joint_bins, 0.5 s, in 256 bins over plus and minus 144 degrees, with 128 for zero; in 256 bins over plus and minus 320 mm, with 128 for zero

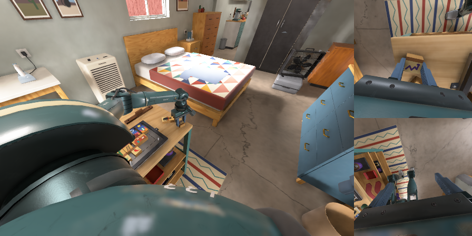R joints 113 58 -94 123 -71 97 -114, 356 -216 319, 0 0 -100, 0 -100 0, 110. L joints 57 49 -71 70 -107 76 -86, 516 371 19, 0 -1 -100, -96 27 -1, 39. Torso joints 420. Base. Head 39 44. Camera 93 52 572, 56 46 -69, 64 -77 0

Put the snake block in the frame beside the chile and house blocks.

128 128 128 128 128 128 128 255 129 129 128 130 128 130 129 69 128 128 128 128 128 128
